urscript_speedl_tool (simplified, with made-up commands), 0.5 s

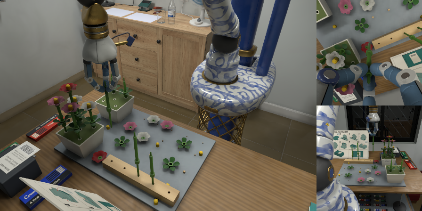R -152 349 559, 0 100 -1, 8 -1 -100, 4, tips 0 -11 146, 8 5 146, -9 5 146. Base. Camera 1426, 0 60 80, 100 1 0

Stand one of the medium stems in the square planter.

speedl(in_tool([0.004, -0.221, 0.033, 0.00, 0.00, 0.00]), a=5)
rq_move(255)
set_thumb([0.000, 0.000, 0.000])
set_index([0.002, 0.002, 0.002])
set_middle([-0.003, 0.001, 0.001])
set_base([0.000, 0.000, 0.000])
